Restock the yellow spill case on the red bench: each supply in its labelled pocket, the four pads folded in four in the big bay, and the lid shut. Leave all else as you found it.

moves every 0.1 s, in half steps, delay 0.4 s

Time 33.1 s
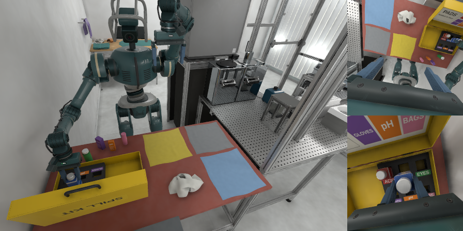C537 R391677353507597477404500471042e360640436 L498562424500600500405500470110e516529494

R502514496
hold
hold
hold
hold
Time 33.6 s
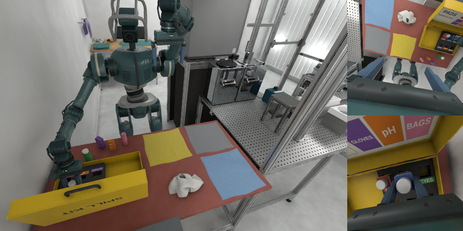C537 R393682349507597476404500471042e366639432 L498562424500600500405500470110e516529494

R500504500498498498500
R500508500496498498500
R500510500
R500508500
R500510500
R500508500
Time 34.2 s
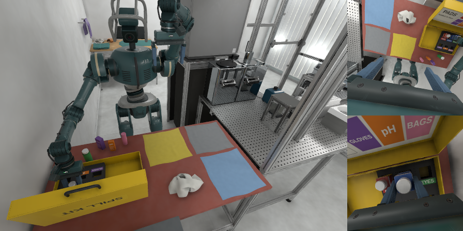C537 R394684348508597475405500470042e366639433 L498562424499600500405500470110e516529494

R500506500
R500506502
R500506502
R500506500
R502504498
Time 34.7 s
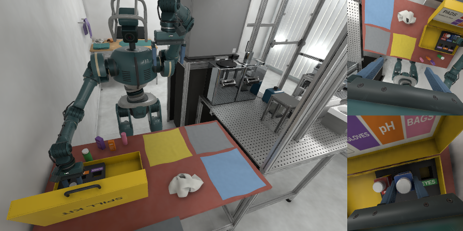C537 R393686348508596475405500470042e366641433 L498562424499600500405500470110e516529494

R502504500
hold
hold
hold
R498504500
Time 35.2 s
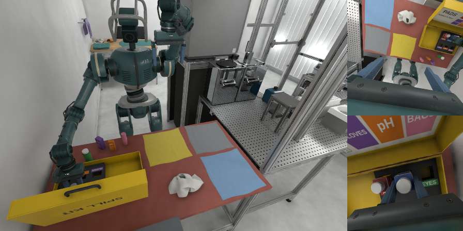C537 R394688348508596474405500470042e366641434 L498562424500600500405500470110e516529494

R498510500
R500514500
R502518500
R500518500
R500518500
R500516500
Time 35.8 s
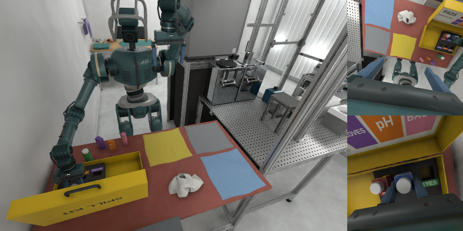C537 R393689348508596475405500470042e366641434 L498562424499600500405500470110e516529494

R500512500
R500506500
hold
hold
hold
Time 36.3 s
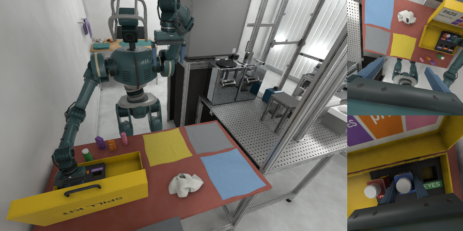C537 R394694348508596475405500470042e368642434 L498562424500600500405500470110e516529494

R500500500500500500512
hold
hold
hold
hold
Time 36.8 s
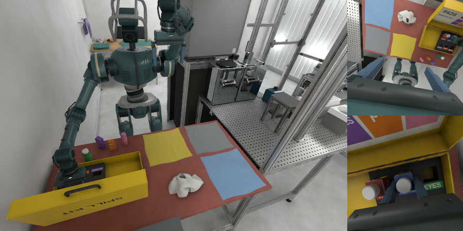C537 R394695348508596474405500470042e368643434 L498562424499600500405500470110e516529494

hold
R500492500
R500482500
R500468500
R500458502
R496446506
R495442514500500500504
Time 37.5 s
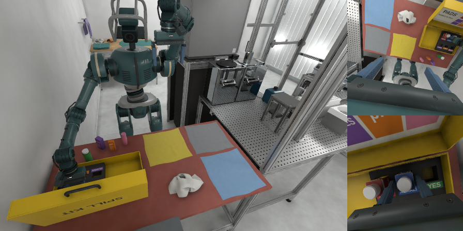C537 R394694348508596474405500470054e368642434 L498562424499600500405500470110e516529494

R491450533
R486462549500500500503
R483474562
R483486568502502500500
R484494572502504500500
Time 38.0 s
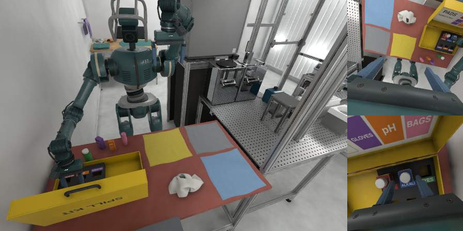C537 R393681351508596474405500470058e364641434 L498562424499600500405500470110e516529494

R484500574502504500500
R484502574502504500500
R484502574502506500503
R484502574502506500500
R484502574502504500500
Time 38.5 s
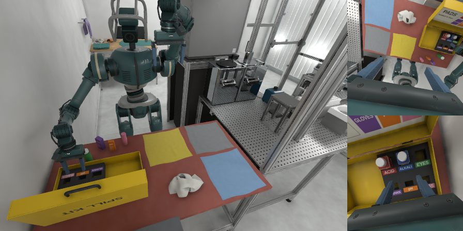C537 R389676367508596474404500472059e353645444 L498562424499600500405500470110e516529494

R484502574502504500500
R484502574502506500500
R484508570
R483512566
R486516555
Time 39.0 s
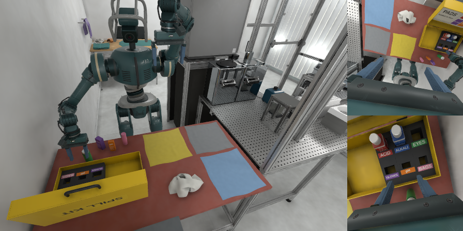C537 R384676387506596474403500476062e342648457 L498562424499600500405500470110e517529494

R487518543
R491516533
R494510523
R497506510
hold
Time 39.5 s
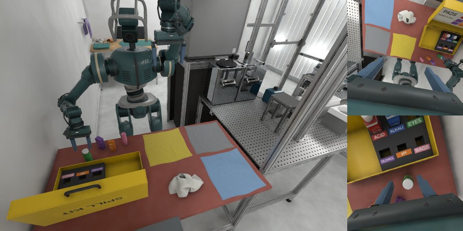C537 R380678403506596474402500478062e333648472 L498562425499600500405500470110e517529494

hold
R500500500
hold
R500510500500502500500
R500520500500502500496
R498530500
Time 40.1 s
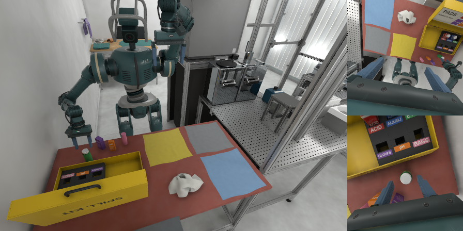C537 R379680407506597475402500478062e331648478 L498562424499600500405500470110e517529494

R500534498500500500495
R500538498
R500536500
R500532500
R500524500
R500514500
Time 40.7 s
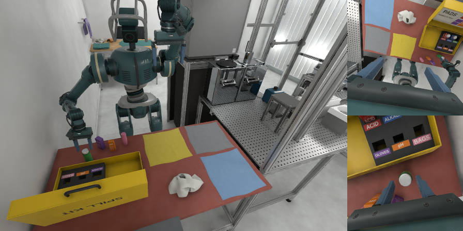C537 R379686407505597475402500479057e332649479 L498562425499600500405500470110e516529494

hold
hold
hold
R500500500500500500470
hold
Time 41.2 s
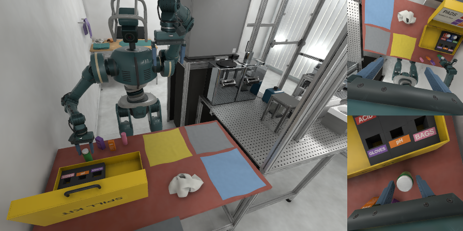C537 R379693407505597475402500479057e333650481 L498562424499600500405500470110e516529494

hold
hold
hold
hold
hold
hold
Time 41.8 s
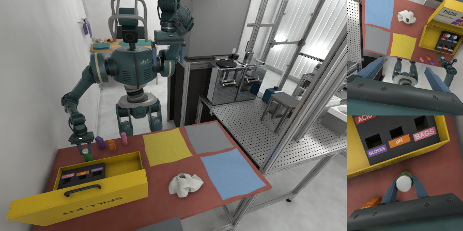C537 R379693407505597475402500479040e333650481 L498562424499600500405500470110e516529494

R500492500
R500482500
R500470500
R500462498
R502450496
R501442492
R503438486
R502442474
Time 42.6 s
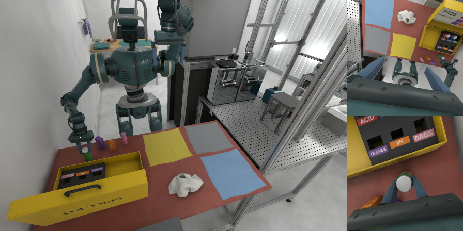C537 R379690407505597475402500479039e332650481 L498562424499600500405500470110e516529494

R501458458500498500500
R495476444500496500500
R493490434500496500500
R490496431498496500500
R490498429498496500500
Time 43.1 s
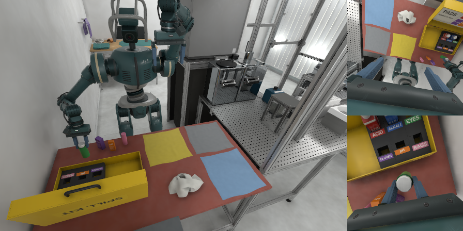C537 R379676404505597475402500479039e332647473 L498562425500600500405500470110e516529494

R490498431500496500500
R490498429500496500500
R490498427498496500500
R490498429498496500500
R490498429498496500500
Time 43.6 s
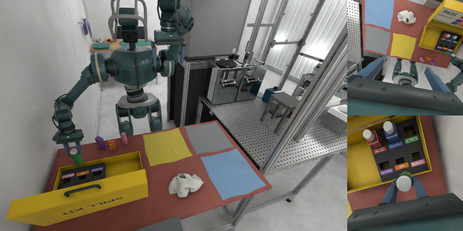C537 R377673387506597475403500476039e336644460 L498562424500600500405500470110e516529494

R494500428498496500500
R498504428
R502508430
R504510429
R507512433
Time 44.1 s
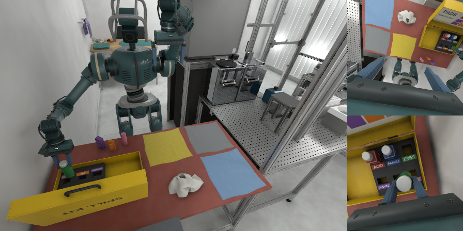C537 R375672368507597475404500472039e343641448 L498562424500600500405500470110e516529494

R507514441
R507516457
R504518474
R501518486
R501516492
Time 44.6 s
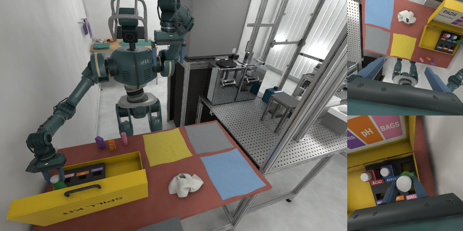C537 R375675350508597476404500471039e355636435 L498562424500600500405500470110e516529494

hold
hold
hold
hold
R498506502
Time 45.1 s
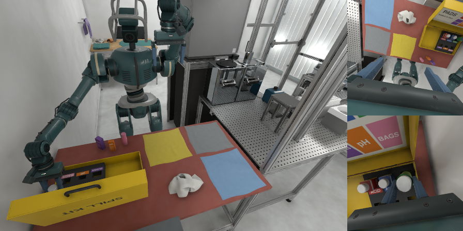C537 R376679343508597475404500471039e361633430 L498562424500600500405500470110e516529494

R496512504
R496514502
R498514500
R500512500
R502508500
R502506500
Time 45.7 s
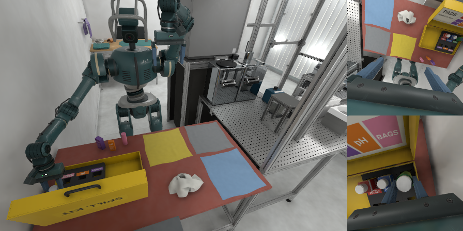C537 R376681343508597475404500471039e361634431 L498562424499600500405500470110e516529494

R500506500
R500506502
R500506502
R500506500
R500504500
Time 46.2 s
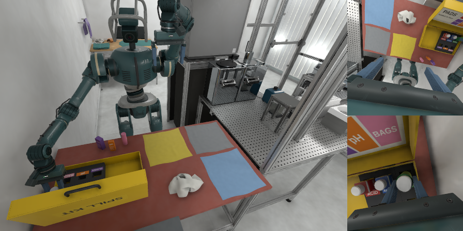C537 R376684343508597475404500471039e362635431 L498562424499600500405500470110e516529494

R500502500
hold
hold
hold
R500504500
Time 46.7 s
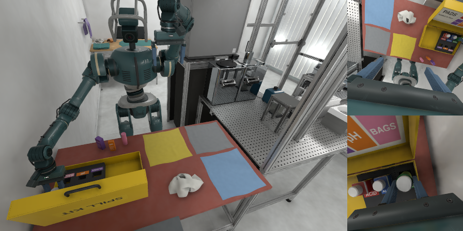C537 R376686343508597475404500471039e362635431 L498562424499600500405500470110e516529494

R500510500
R500514500
R500518500
R500520500
R500518500
R500514500
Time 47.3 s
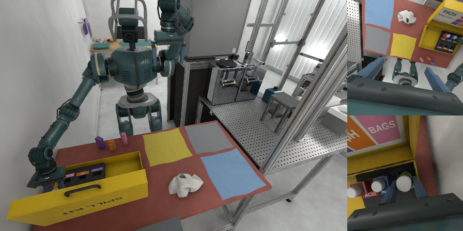C537 R376687343508597475404500471039e362636431 L498562424499600500405500470110e516529494

R500512500
R500506500
hold
hold
R500504500500500500512
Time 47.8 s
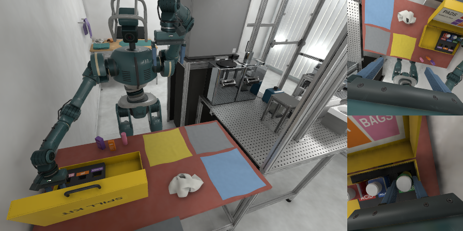C537 R376692343508597475404500471039e363636432 L498562424499600500405500470110e516529494

hold
hold
hold
hold
hold
R500492500
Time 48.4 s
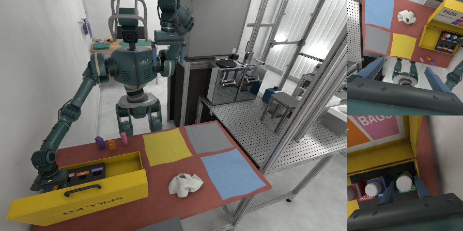C537 R376693343508597475404500471051e363637432 L498562424499600500405500470110e516529494

R500484500
R500478500
R500476500
R500468500
R500462502
R499458508
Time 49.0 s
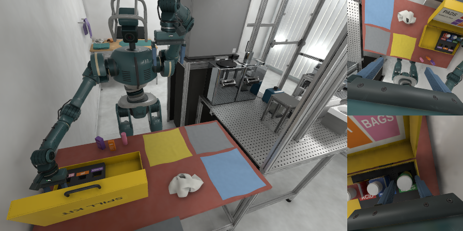C537 R376690343508596475404500471051e363636432 L498562424499600500405500470110e516529494

R499458518
R499464536502500500500
R502472552
R509482561502498500500
R519492565502496500500
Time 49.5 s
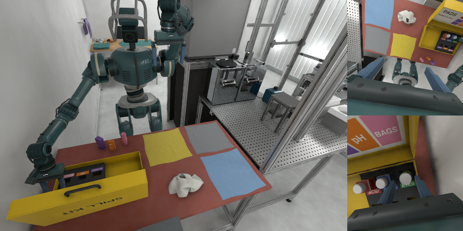C537 R376681344508596475404500471051e361635432 L498562424499600500405500470110e516529494

R527498564502494500500
R533502564502492500500
R535504563502492500500
R535504563502494500500
R535504561502494500500
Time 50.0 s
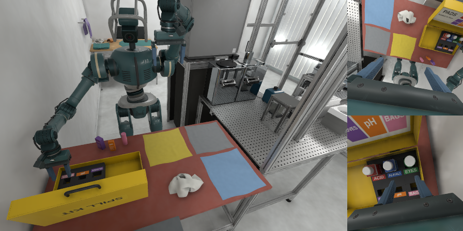C537 R378675359508597476405500469051e352640440 L498562425499600500405500470110e516529494

R537504561502494500500
R537502561502494500500
R535502563502494500503
R535504563502494500500
R535504561502494500500
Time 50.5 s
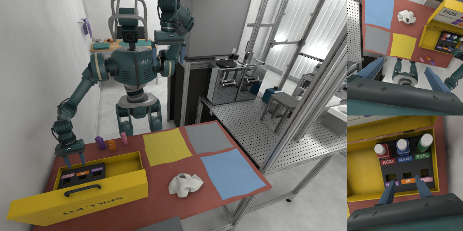C537 R388676375509597477407500464051e347645449 L498562425499600500405500470110e516529494

R535502561502492500500
R535502563502492502500
R535504561502494502500
R535502561502494500500
R535502563502494500500e493500509
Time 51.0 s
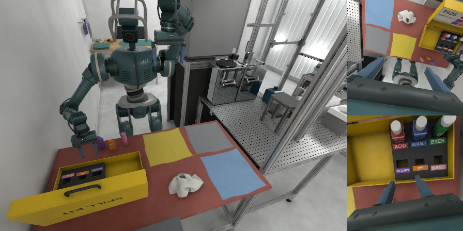C537 R397676391510597478409500459054e345649455 L498562425499600500405500470110e516529494

R535502563502494500500e490494503
R535504561502494500500e494496500
R535504561502494500500e496494496
R535502561502494500500e502498498
R535502561502494500500e504498494
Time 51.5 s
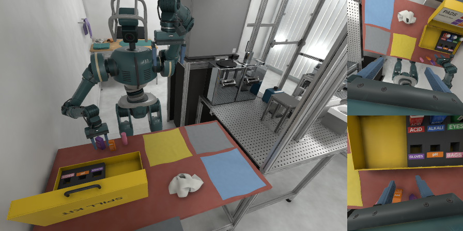C537 R406677408510597480412499453054e344652460 L498562425499600500405500470110e516529494

R533506564502494500500e505500494
R531508562502494500500e510508497
R527510558e517516509
R524512554
R518514547
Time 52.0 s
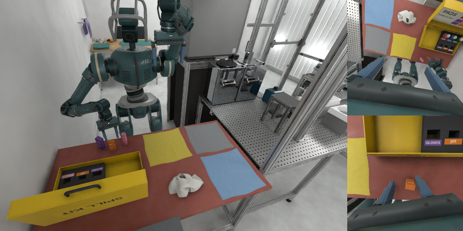C537 R416678424511598481414500449054e344651459 L498562425500600500405500470110e516529494

R515514541
R513512531
R510508525
R508506519
R505506516
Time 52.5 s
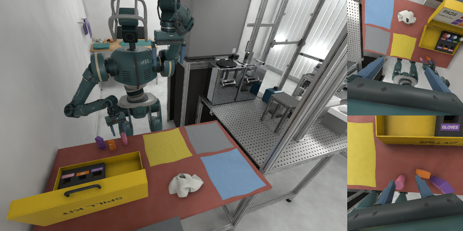C537 R422681438511598482415500447054e347654461 L498562425500600500405500470110e516529494

R503504510
hold
hold
hold
R502512500500500500497
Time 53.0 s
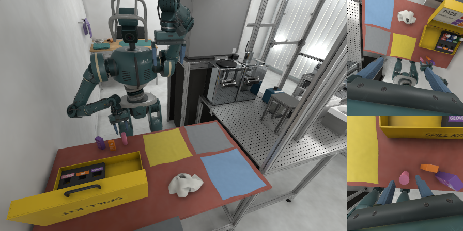C537 R424683444511598482415500447054e349657464 L498562425499600500405500470110e516529494

R504526500500500500495
R502536500
R502538500
R502536500
R500530500
R500518500
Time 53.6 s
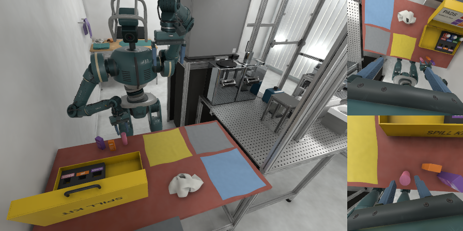C537 R425686444511598482415500447049e349657465 L498562425499600500405500470110e516529494

hold
hold
hold
R500500500500500500470
hold
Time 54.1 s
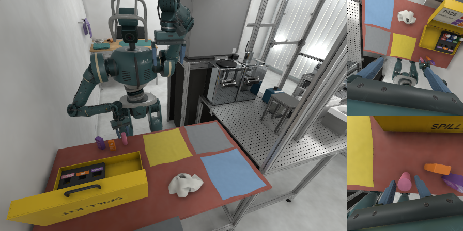C537 R425693444511598482415500447049e347657468 L498562425499600500405500470110e516529494

hold
hold
hold
hold
hold
hold
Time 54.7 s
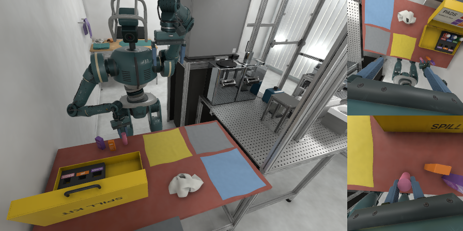C537 R425693444511598482415500447030e347658468 L498562424499600500405500470110e516529494

R500492500
R500484498
R502478498
R502474496
R503466490
R505460484
R510458473e521492460
R513456461e519478438
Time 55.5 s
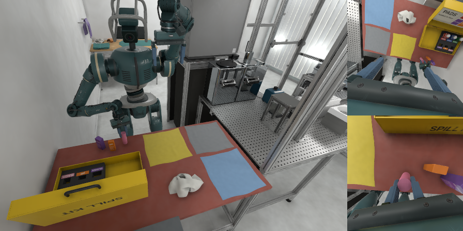C537 R425691444511598482415500447029e348658467 L498562424500600500405500470110e516529494

R512454451e514462427
R508458447e506452429
R498468446e489444443
R485478443e472440456
R471488442e462448477
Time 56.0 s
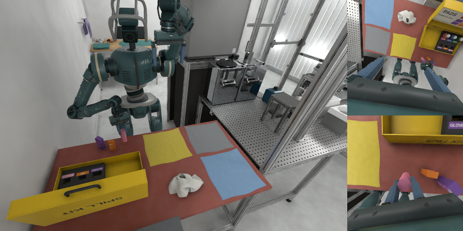C537 R427680438511598482415500447029e352656458 L498562425500600500405500470110e516529494

R463494441
R459498441500500500500
R459498441
R457498439
R455498441
